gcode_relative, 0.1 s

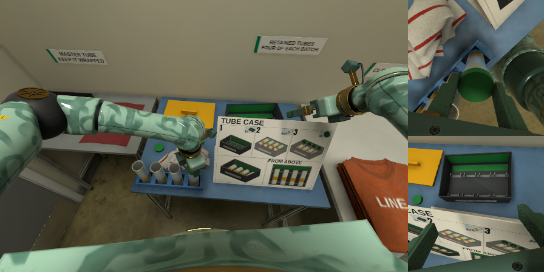R 441 -361 333, 57 14 -81, 20 -98 -2, 110. L 355 12 167, 0 -1 -100, -93 -37 0, 46. Base. Camera 96 -6 716, 58 -5 -81, -8 -100 0

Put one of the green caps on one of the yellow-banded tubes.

T2 G91 G1 X-0.6 Y-0.6 Z-2.4 A1.1 B0.3 C0.0 S36.3
